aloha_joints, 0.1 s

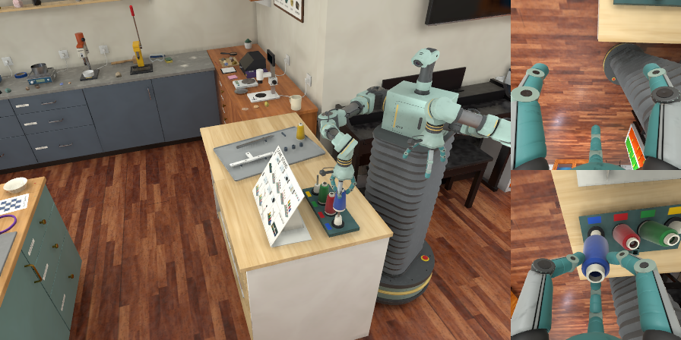R joints 88 11 -78 67 -140 124 -10, 593 -46 215, 1 0 -100, -93 -38 0, 37, tips 0 -27 146, 23 13 146, -23 13 146. L joints 117 45 -87 113 -109 128 -64, 404 207 377, 0 0 -100, 0 -100 0, 142, tips 0 82 147, 71 -41 147, -71 -41 147. Torso joints 440. Base. Camera 1721 605 1232, -57 -59 -57, -70 72 -5
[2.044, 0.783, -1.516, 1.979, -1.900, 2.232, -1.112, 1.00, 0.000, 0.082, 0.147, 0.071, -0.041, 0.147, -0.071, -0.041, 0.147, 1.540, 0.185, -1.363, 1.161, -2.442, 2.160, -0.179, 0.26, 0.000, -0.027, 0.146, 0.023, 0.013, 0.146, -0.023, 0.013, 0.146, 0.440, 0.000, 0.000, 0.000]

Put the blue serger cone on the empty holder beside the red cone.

[2.044, 0.783, -1.516, 1.979, -1.900, 2.232, -1.112, 1.00, 0.000, 0.082, 0.147, 0.071, -0.041, 0.147, -0.071, -0.041, 0.147, 1.467, 0.190, -1.363, 1.173, -2.463, 2.097, -0.145, 0.16, 0.000, -0.016, 0.143, 0.010, 0.004, 0.140, -0.010, 0.005, 0.141, 0.440, 0.000, 0.000, 0.000]
